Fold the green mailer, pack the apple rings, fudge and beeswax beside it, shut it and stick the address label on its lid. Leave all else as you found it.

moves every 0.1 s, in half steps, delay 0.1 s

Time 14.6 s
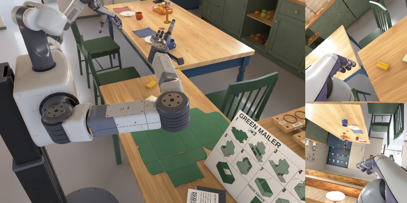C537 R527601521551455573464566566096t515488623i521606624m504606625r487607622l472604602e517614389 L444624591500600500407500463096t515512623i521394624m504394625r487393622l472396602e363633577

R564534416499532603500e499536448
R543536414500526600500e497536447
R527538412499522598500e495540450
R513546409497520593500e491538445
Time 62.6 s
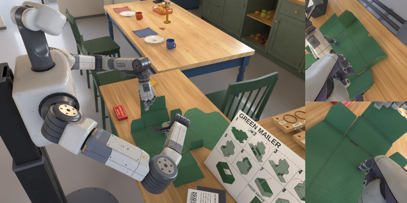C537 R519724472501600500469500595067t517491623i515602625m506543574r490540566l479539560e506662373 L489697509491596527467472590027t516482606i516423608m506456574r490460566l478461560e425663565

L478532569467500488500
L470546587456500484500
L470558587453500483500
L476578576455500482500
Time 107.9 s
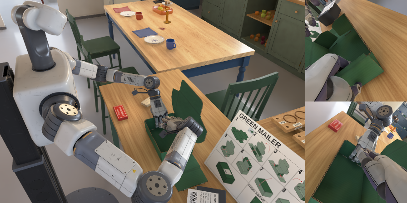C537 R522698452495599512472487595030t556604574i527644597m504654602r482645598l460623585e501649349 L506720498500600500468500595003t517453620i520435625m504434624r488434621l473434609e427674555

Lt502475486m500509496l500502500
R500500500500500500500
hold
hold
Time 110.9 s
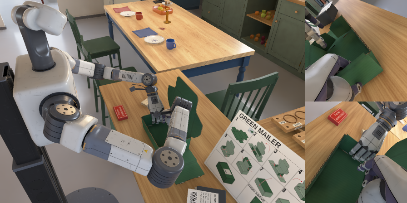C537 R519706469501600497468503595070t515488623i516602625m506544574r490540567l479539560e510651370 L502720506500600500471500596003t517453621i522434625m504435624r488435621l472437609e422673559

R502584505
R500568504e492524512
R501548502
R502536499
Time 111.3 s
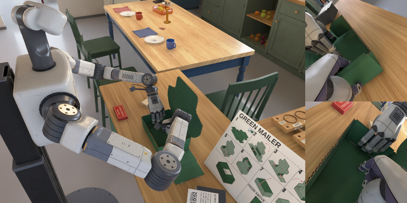C537 R520721470501600497468503595070t515488623i516602625m506544574r490540567l479539560e508657373 L502720506500600500471500596003t517453621i522435625m504435624r488435621l473437609e422673559

R500532500
R500528500
hold
Ri499505498
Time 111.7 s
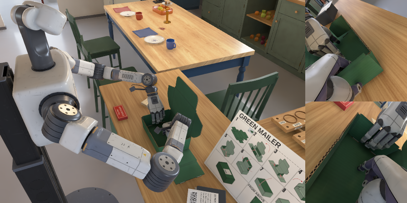C537 R520724470501600499468501595070t515488623i515602625m506544574r490540567l479539560e507659373 L502720506500600500471500596003t517453621i522435625m504435624r488436621l473437609e422673559

Ri499505498 Lt500475485
Ri499506498
Ri500506498 Lt499478488i498517494m501509496r500501500l500500501
Ri500506498 Lt499491496i499507498m500504498l500500501
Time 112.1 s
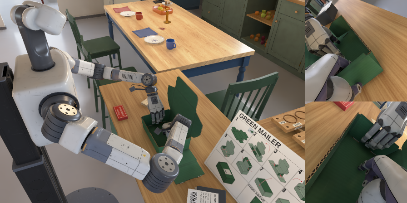C537 R520724470501600499468501595071t515488623i515604624m506544574r490540567l479539560e507660373 L502720506500600500471500596003t517453621i522435625m504435624r488436621l473437609e422673559

Lt500501500i500499500m500499500r500499500l500499500
Ri500505498 Lt500503500i501497500m500497500r500497500l500497499
Rt501499500 Lt500504500i501495500m500495500r500495500l500495499
Lt499523502i500486500m500487501r500488501l500488500
Lt499530502i499484500m500484501l500488500
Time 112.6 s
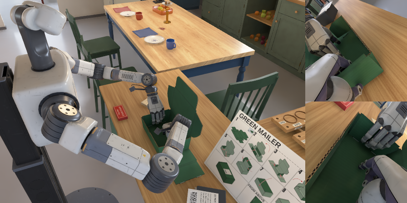C537 R520725470501600499468501595072t515488623i515606623m506544574r490540567l479539560e507660373 L502720505500600500471500596013t517458622i522429625m504431624r488432621l473433609e422673559

Lt499523501i499486499m500484500l500490500
Ri500503499 Lt499509501i499495500
Rt500498500 Li500504500m500502500
Li500509501m500509501r499501500
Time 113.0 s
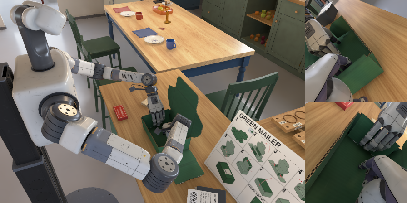C537 R520725470501600499468501595072t515488623i515606623m506544574r490540567l479539560e507660373 L502720505500600500471500596055t515484624i521415625m504413624r488422622l473421609e422673559

hold
hold
Rt501499500i501502500 Li500504500
Lm500502500
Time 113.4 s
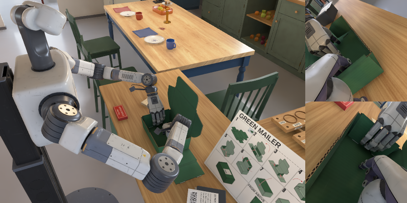C537 R520725470501600499468501595073t515488623i515607623m506544574r490540567l479539560e507660373 L502720505500600500471500596047t515483625i521421626m504422626r487423622l473421609e422673559

Ri501501500 Li499504500
L502500504i499504499
L501484502
Ri501500500 L502464504
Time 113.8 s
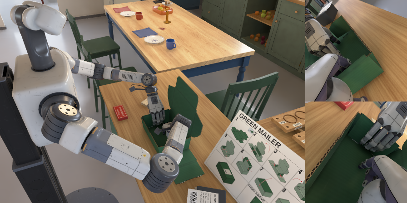C537 R520725470501600499468501595073t515487623i515607623m506544574r490540567l479539560e507660373 L502720506500600500471500596045t515483625i521423626m504423626r487423622l473421609e422672559

L503452501
Ri500499500 L503450501
L503448501
L501448502
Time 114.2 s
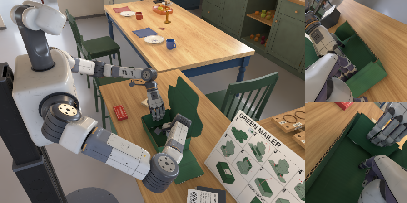C537 R520725470501600499468501595073t515487623i515607623m506544574r490540567l479539560e507660373 L502710506500600500471500596045t515483625i520424625m504423626r487423622l473421609e424669561

Ri500498501 L496454511495494498500i501502500
Rt500500499 L490466522489488496500i501500500
L487488525488488497500i500498501
Rt501501500i500497501 L491510519490492498500
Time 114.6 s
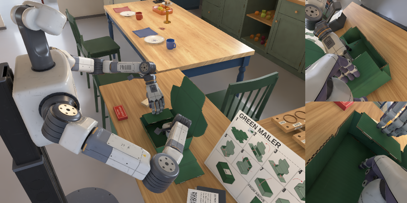C537 R520725470501600499468501595073t515487622i515607623m506544574r490540567l479539560e507660373 L501701508503600496466505594044t515483625i521425625m504424626r487423622l473421609e419667564

Rt501502500 L496522511493494499500m500499500
Rt502502501i501497501 L500528504
Rt503503501i501496501 L502532504i500501500
Rt500504501i501495502 L502536504
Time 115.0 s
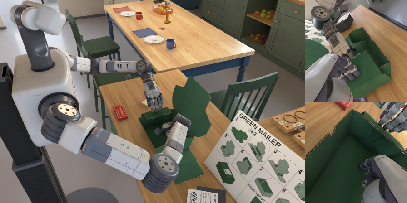C537 R520725470501600499468501595072t515488622i514607623m506544574r490540567l479539560e507660373 L500702509505599490463511592046t515483625i521421626m504423626r487423622l473421609e416668565

Rt503504501i502494502 L502540504
Rt501503500i502492502 L500544504i500506500
Rt503502500i502491502 L500546504i500507500
Rt499502500i502490503 L499550507i500509500
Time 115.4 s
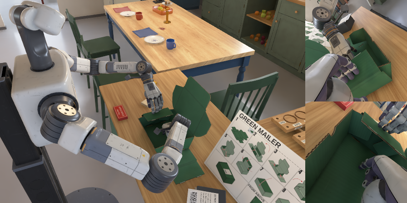C537 R520724470501600499468501595070t517490622i514606623m506544574r490540567l479539560e507660373 L500703509506599488463514592049t515483625i521417625m504421625r487423622l473421609e416669564

Rt501501501i502489504 Li499511500m501503501
Ri503487504 Li499512500
Rt501501500i503486504 Li499514500
Rt498502500 Li499515500m500504501
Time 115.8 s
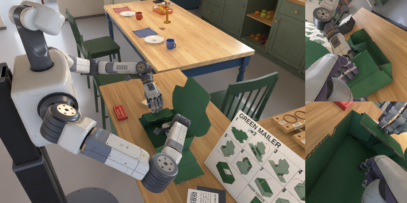C537 R519724470501600499468501595069t517490623i515605624m506544574r490540567l479539560e507660373 L500703509507599487463515592049t515483625i522417625m504421625r487423622l473421609e415670564

Rt501501500 Li499516499
Rt497501500 L498550510i499517499m500505501
Rt502500500i503487503 L498550510i499517498
Rt501501500 Li499518498m501504500
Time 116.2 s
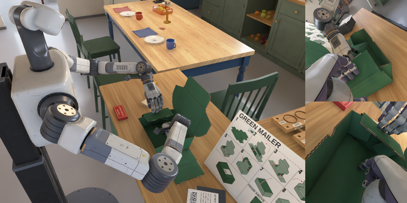C537 R519724471501600500468501595068t516491623i515604624m506544574r490540567l479539560e507660373 L500703508507599486463515592047t515483625i522419625m504423625r487423622l473421609e415670564

Rt498501500 Li499518498
Rt499499501
Rt497497501 Li499517499m500500501
Rt499496500
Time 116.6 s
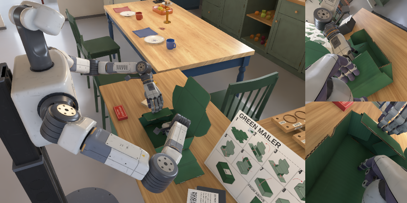C537 R519724471501600500468501595067t516491623i515602624m506544574r490540567l479539560e507660373 L500703508507599486463515592045t515483625i521421625m504426625r487423622l473421609e415670564

Rt500497499 Li499518499m500499501
Rt501497499 Lm500498501
hold
Rt500499500 Li499519498m500497501
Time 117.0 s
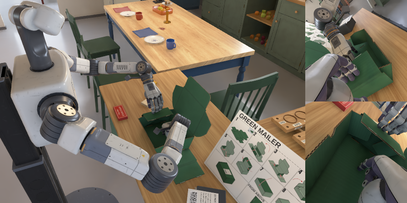C537 R519724470501600500468501595070t516488623i516602625m506544574r490540567l479539560e507660373 L500703508507599486463515592045t515483625i521421626m504426625r487423622l473421609e416670564

hold
Lm500497501
Li499520497m500496500
Rt500501500 Li499521497
